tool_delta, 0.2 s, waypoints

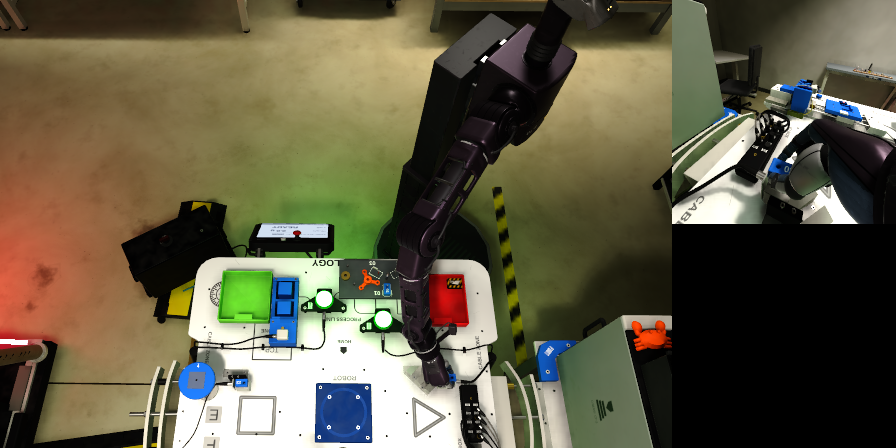R 311 1430 277, 53 85 1, 1 0 -100, 7, tips 13 25 104, 13 53 105, 6 37 54, -8 34 49, -18 34 44. Base. Camera 1523, 0 89 46, 100 0 0

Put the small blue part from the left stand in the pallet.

R500500500500500500493t501511497i501488496m500501499r500501498l500500500 B500500500
